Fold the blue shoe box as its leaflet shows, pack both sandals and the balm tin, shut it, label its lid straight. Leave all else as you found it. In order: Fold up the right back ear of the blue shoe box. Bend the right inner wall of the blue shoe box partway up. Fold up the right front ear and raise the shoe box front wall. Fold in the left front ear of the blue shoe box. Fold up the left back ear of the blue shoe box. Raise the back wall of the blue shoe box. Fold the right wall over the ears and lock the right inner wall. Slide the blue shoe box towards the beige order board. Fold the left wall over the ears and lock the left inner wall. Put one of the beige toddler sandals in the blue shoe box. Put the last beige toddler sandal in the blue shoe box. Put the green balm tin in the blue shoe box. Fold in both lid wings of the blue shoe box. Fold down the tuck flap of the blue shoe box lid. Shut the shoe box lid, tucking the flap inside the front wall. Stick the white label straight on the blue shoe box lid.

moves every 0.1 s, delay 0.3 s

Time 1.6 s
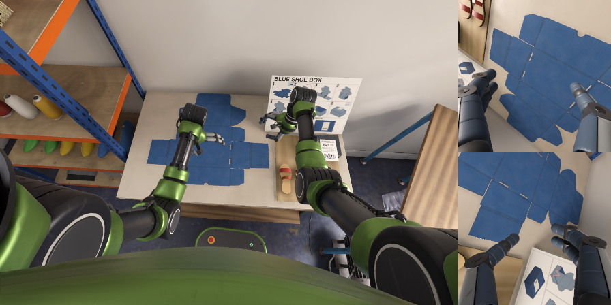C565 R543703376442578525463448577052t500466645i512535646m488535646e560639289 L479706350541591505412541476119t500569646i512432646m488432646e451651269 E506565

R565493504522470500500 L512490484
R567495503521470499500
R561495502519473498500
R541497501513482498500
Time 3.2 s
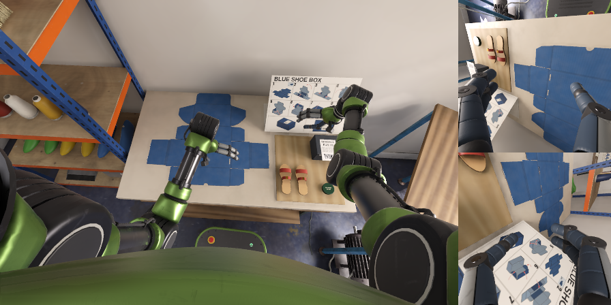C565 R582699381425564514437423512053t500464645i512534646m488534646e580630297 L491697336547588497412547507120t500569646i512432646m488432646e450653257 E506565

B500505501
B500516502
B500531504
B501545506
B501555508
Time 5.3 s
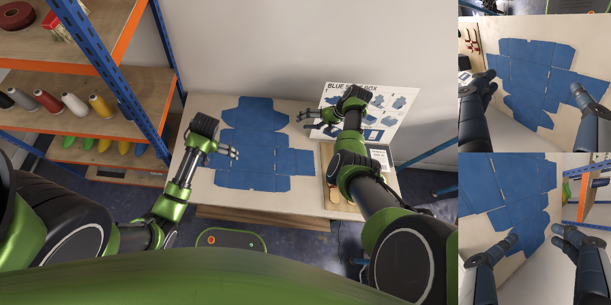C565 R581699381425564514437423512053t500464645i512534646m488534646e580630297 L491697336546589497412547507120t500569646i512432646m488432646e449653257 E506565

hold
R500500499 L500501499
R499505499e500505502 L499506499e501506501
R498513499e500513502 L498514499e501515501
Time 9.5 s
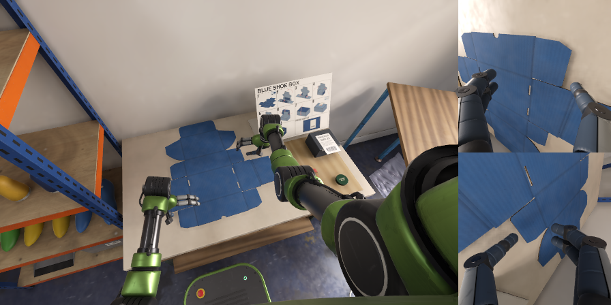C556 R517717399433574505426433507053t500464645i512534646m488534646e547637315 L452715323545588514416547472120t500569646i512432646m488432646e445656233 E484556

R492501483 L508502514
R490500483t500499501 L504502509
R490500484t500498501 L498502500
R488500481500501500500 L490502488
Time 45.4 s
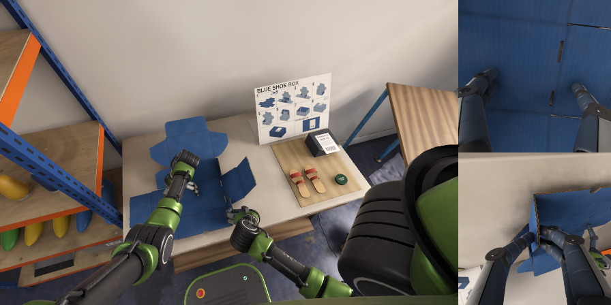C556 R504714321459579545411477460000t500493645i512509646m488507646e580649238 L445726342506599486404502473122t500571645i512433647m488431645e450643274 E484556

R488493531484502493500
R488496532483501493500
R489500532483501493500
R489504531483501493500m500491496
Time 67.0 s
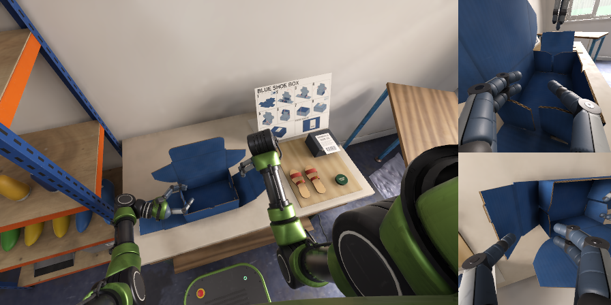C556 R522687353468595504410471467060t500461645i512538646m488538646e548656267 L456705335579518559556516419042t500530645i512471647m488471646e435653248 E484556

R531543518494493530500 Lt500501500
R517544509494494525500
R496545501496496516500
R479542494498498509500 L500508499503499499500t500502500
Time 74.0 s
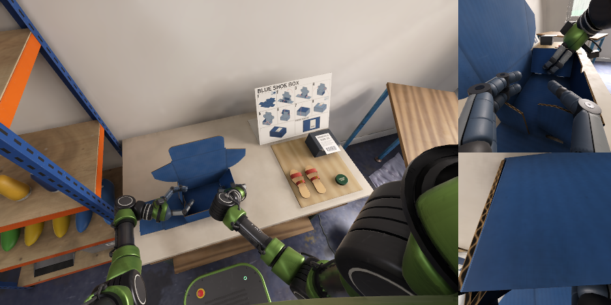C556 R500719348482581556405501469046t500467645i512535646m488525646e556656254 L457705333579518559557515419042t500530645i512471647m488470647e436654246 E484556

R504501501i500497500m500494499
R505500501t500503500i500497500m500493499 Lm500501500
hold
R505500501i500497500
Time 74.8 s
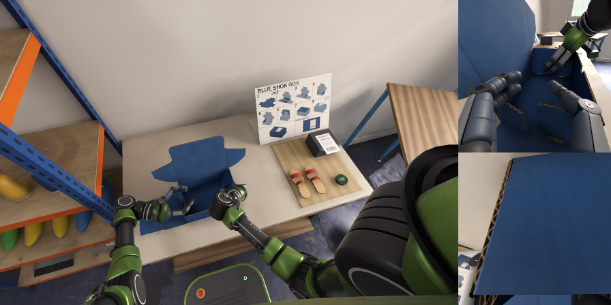C556 R502719349485581557404503471037t500473644i512531646m488524647e555656255 L457705333579518559557515419042t500530645i512471647m488471647e436654246 E484556

Rt500503499i500494499m500488497
Rt500503499i500493499 Lt500501500
R503500500t500505499i500491498m500485496
Rt500505499i500490498m500484496
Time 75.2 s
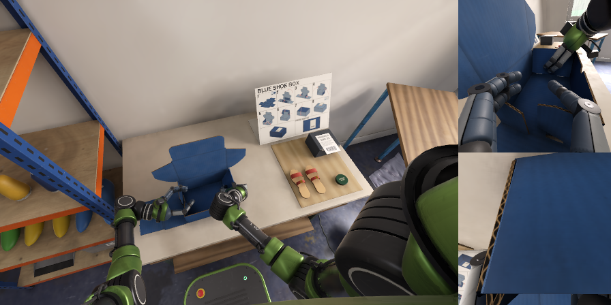C556 R503719349486581557404504471035t500476644i512531646m488525647e555656255 L457705333579518559557515419042t500531646i512471647m488471647e436654246 E484556

Rt500505499i500490498m500484496
Rt500506499i500490498m500484496 Lt500500499
Rt500507498i500490498m500483495
Rt500507498i500489498m500482495
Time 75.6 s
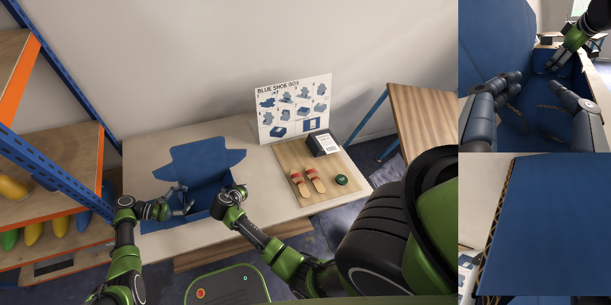C556 R503719349486581557404504471027t500480643i512527646m488521647e556656254 L457705333579518559557515419042t500531646i512471647m488471647e436654246 E484556

Rt500508497i500489497m500482494
Rt500509497i500489497m500481494
Rt500511497
Rt500511496i500490497m500481493
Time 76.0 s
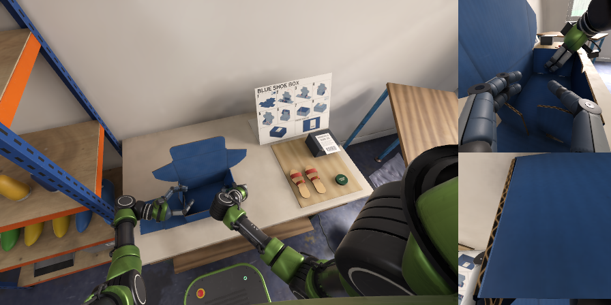C556 R503719349486581557404504471022t500482643i512523646m488519647e556656254 L457705333579518559557515419041t500530645i512471647m488471647e436654246 E484556

Rt500512496i500489498m500480493 Lt500501501m500501500
R501498500500499501500t500513495i500489497m500479492
R502498500500498503500t500514495i500489497m500478492
R502498500499496506500t500515494i500488496m500478491 Lt500501500
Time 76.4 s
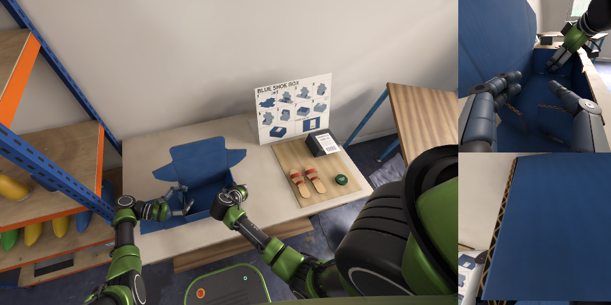C556 R503719349486581557404504471018t500483642i512521645m488517647e555656254 L457705333579518559557515419041t500530645i512471647m488471647e436654246 E484556

R503499500498495508500
R503499500497493509500t500516494i500487496m500476490
R502499501497492510500t500516493i500487495m500475489
R502499501497492511500t500517493i500486495m500474488
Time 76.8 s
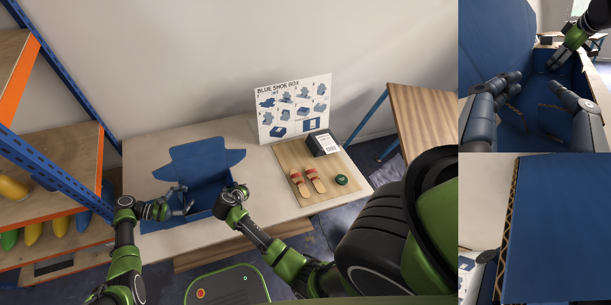C556 R504719349482581556405500468015t500485642i512518646m488515648e557656253 L457705333579518559557515419042t500531646i512471647m488471647e436654246 E484556

R502499501497492512500
R501500500497492512500
R501500500497493510500 Lt500500499
R500499500498495507500i500486494m500474487
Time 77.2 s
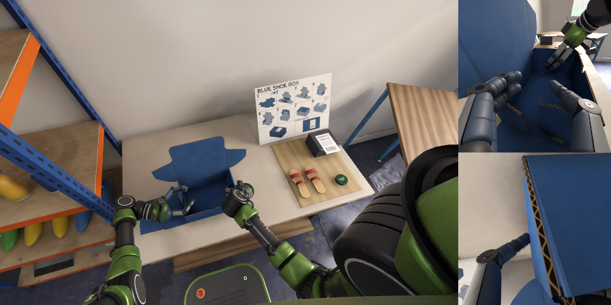C556 R504719349467580550409488460011t500487641i512517646m488514648e559655249 L456705333579518559557515419042t500531646i512471647m488471647e436654246 E484556

R500499500
hold
Lt500500501
Rt500509497i500490496m500478489
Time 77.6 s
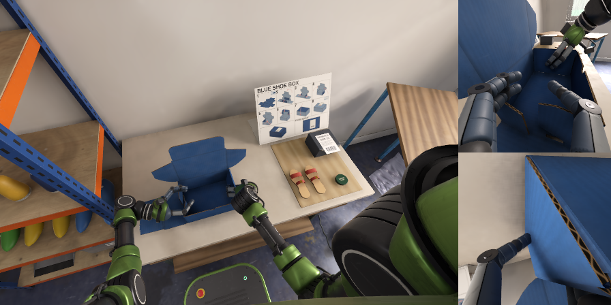C556 R504719349456578545414477454010t500488641i512517646m488513648e559655245 L456705333579518559557515419042t500530645i512471647m488471647e435654246 E484556

Rt500507498i500492497m500479490
hold
Rt500508498 Lt500501500
hold
hold
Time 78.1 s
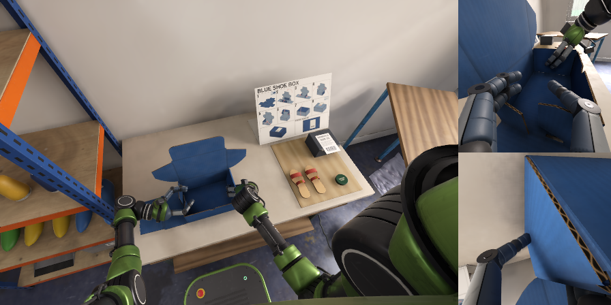C556 R504719349455578545414477454011t500487641i512517646m488513648e559655245 L456705333579518559557515419042t500530646i512471647m488471647e436654246 E484556

R500499499
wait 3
R500500498501503497500t500511497m500479490 Lm500500499
R499500497502507493500t500513495i500490496m500477488 Lt500500499
R499501497503509490500t500515494i500488496m500475487
R499503497503509489500t500516493i500488495m500475486
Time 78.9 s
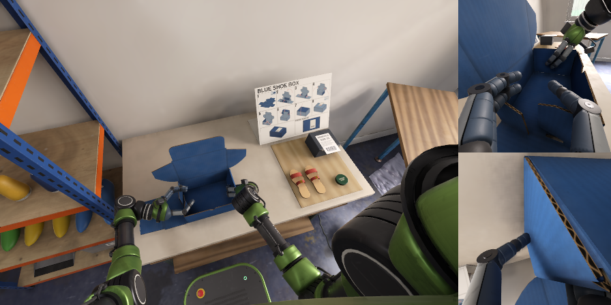C556 R504719349455577545414477454011t500486642i512516646m488513648e560654244 L456705333579518559557515419042t500530646i512471647m488471647e436654246 E484556

R499505498503508490500i500490496
R499506499503507491500m500476487 Lm500500501
R500508499502506492500 Lt500501501
R500510499502505494500t500516493i500494498
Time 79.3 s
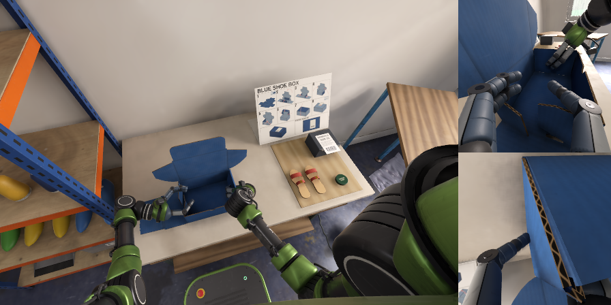C556 R504719348467580550409487461009t500486642i512514645m488511647e559655247 L456705333579518559557514419041t500530645i512471647m488471646e435654246 E484556

R500511498501504495500
R500512498i500497499m500479489
R500513498t500515493i500492497m500482492
R500513498
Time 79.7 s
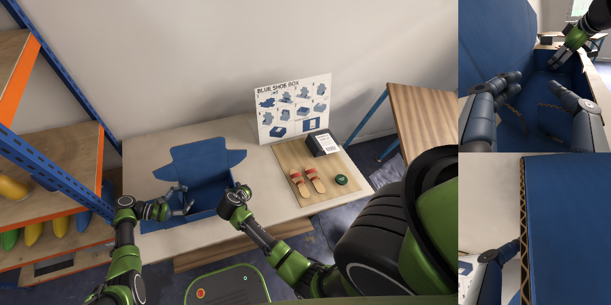C556 R504720349479580556405497468004t500488642i512510643m488508646e558655251 L456705333579518559557515419042t500530646i512471647m488470647e435654246 E484556

R500513498 Lm500502500
hold
hold
hold
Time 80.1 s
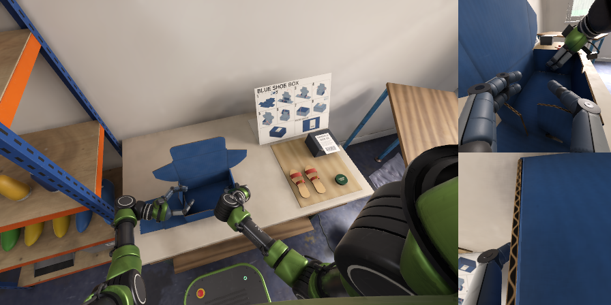C556 R504721349481580558405500469003t500488641i512509643m488508645e557656253 L456705334579518559557515419042t500530646i512471647m488470647e435654246 E484556

R501515498t500512496i500497499m500486494
R501518498t500509497i500499499m500488495
R501520499t500508498i500501500m500489496
R501521499t500507499i500501501m500490497 Lt500502499m500502500
R501520499t500506498i500502501m500491497
Rt500506498m500492497
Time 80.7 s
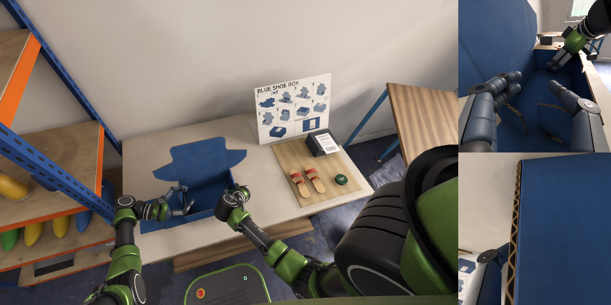C556 R504722349481580557405500469004t500487642i512509643m488507645e557656253 L456705334579518559557515419042t500530646i512471647m488471647e435654247 E484556

Rt500506498
Rt500506498i500502500m500493497
hold
R501516501t500505498 Lt500502501
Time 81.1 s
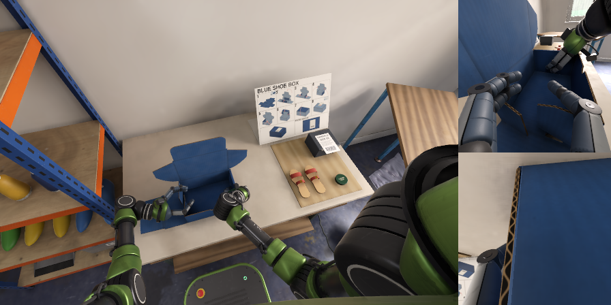C556 R504723349482582555405500469006t500485643i512510643m488507645e556656254 L456705334579518559557515419042t500530645i512471647m488471647e435654247 E484556

Ri500501501m500494498
hold
Rt500506498i500499500m500493497
Ri500499500m500493498 Lt500501500
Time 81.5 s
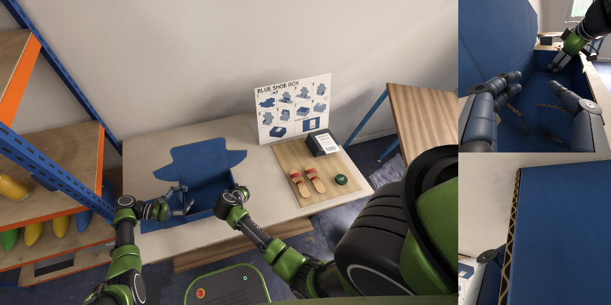C556 R504723349483583554405500469007t500485643i512512643m488507645e555656255 L456705334579518559557514419042t500530645i512471647m488472647e435654247 E484556

R502515501t500509497i500497499m500491496 Lt500505500i500496500m500496500
R502511501t500517493i500492497m500485493 L502503500501500500500t500514500i500488500m500486500
R502506501t500520491i500490496m500483492 L504499500500500500500t500516499m500484499
R502502501t500520491i500491496m500482491 L505494500t500515499m500485499
R501498501t500520491m500481491 L504489500t500510499m500490499
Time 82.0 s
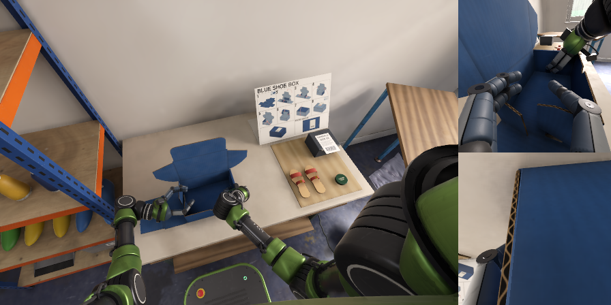C556 R504723349483583553405500469007t500484643i512512644m488506646e555656255 L456705334579518559557514419043t500531646i512470647m488471647e435654247 E484556

R501497501i500492497 L500483500502498500500t500505499m500499500
L496480497504497502500t500496500m500504500
Rm500480490 L491483490509499510500t500493501m500505501
L487487482515502519500
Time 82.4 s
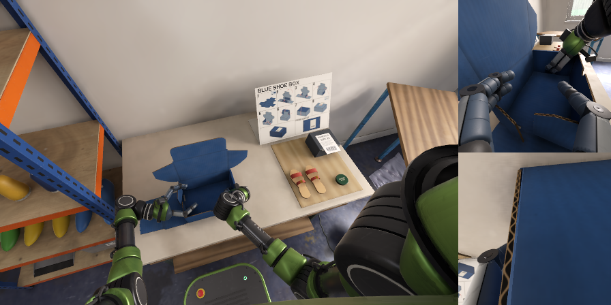C556 R505723347483583554405500469004t500486643i512508643m488507646e557656252 L458704333579519558557513419074t500548645i512460647m488455646e437654244 E484556

R502500497 L485492477519506526500
R503500496 L485494475520508528500m500501500
R506500494 L484494476520510529500
R509500493500501500500 L484494476518511528500
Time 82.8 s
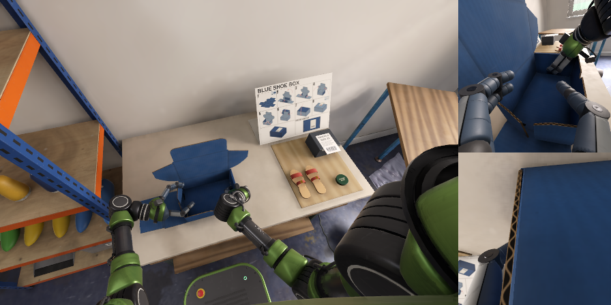C556 R505722348482581556405500470004t500486643i512508643m488507646e557656252 L455698330577521561556526421068t500544646i512460647m488458647e440655236 E484556

R512500491 L484494476517512528500
R514501489 L482496476517512528500
R513501489t500517492i500493497m500482492 L477499477517513528500
R512500490t500512495i500497499m500486494 L470504479517513528500
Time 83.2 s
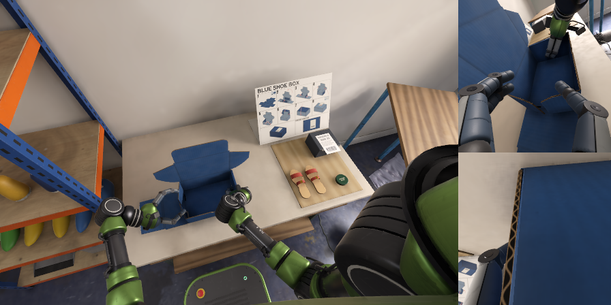C556 R506722346482581556405500470004t500486643i512508643m488507646e558655251 L450696322574533559533559426066t500543646i512460647m488459647e445656227 E484556

R510500492 L462509482516515528500
R507500494 L455514484515516528500
Ri500496498 L451516485514517528500
L453516485513516526500
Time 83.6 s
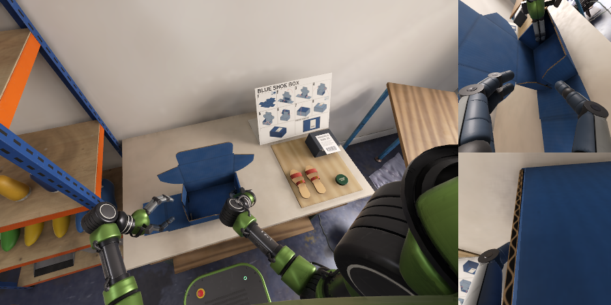C556 R511722343483581556404500470004t500486643i512508643m488507646e562655247 L442696314569546556499578437066t500542646i512460647m488459647e449656220 E484556

L467511489509512519500
L483506494
L496502498501502504500
hold
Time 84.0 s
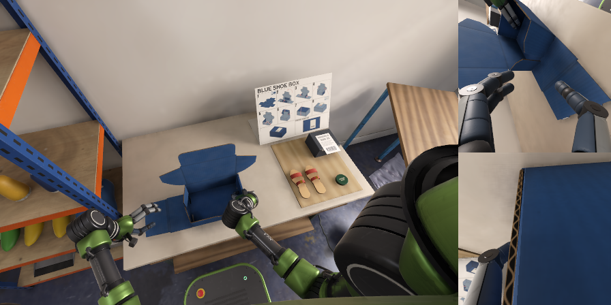C556 R512722342483581556404500470004t500486644i512508643m488507646e563654246 L426701308563558552463581455066t500542646i512459647m488459647e451656219 E484556

hold
hold
hold
R501500499
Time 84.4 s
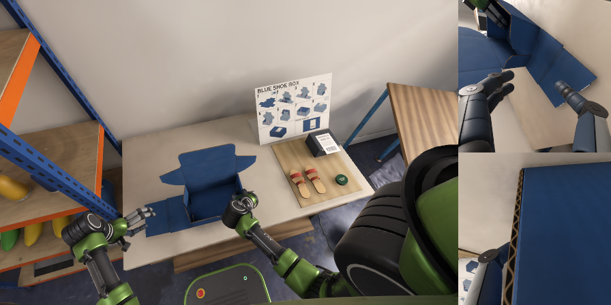C556 R512722342483581556404500470004t500486644i512508643m488507646e563654246 L422703307560562551453579460066t500542646i512459647m488459647e451656219 E484556

hold
R502501498
hold
L500499499
Rt500515493i500494497m500484492
Rt500518491i500492496m500482491
R500500499t500520490i500491495m500481490 B500496500
Ri500490496m500480490 B500483501
R501500500t500520490 B500467501
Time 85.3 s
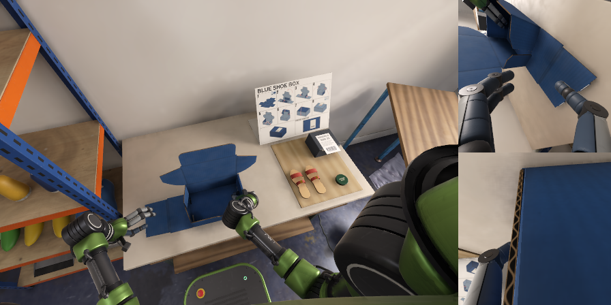C556 R513722342483581556404500470004t500486643i512508643m488507646e563654246 L422703307560562551453579460066t500542646i512459647m488459647e451656219 E484556

Rt500515494i500494498m500484493 B499455501
Rt500513495i500495498m500485494 B499453501
B499460501
Rt500516493i500493497m500484493 B500475501
